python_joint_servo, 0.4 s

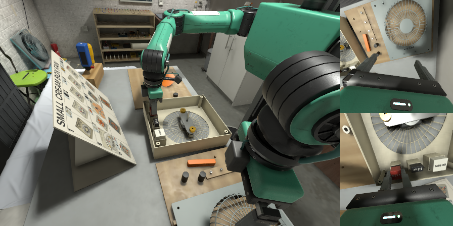R joints 88 19 -95 75 -90 83 -112, 681 -67 876, 0 0 -100, 20 98 0, 27. L joints 94 46 -84 78 90 -99 -3, 687 351 1015, 0 1 -100, 57 82 1, 110. Torso joints 585. Base. Camera 874 393 1302, -39 -64 -66, -89 45 8
right.servo_j([1.533, 0.335, -1.664, 1.312, -1.579, 1.452, -1.962])
right.gripper.move(0.027)
left.servo_j([1.645, 0.805, -1.474, 1.359, 1.579, -1.731, -0.049])
left.gripper.move(0.110)
torso.move(0.585)
base.move(0.000, 0.000, 0.000)

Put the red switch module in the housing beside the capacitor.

right.servo_j([1.521, 0.334, -1.670, 1.309, -1.588, 1.440, -1.962])
right.gripper.move(0.000)
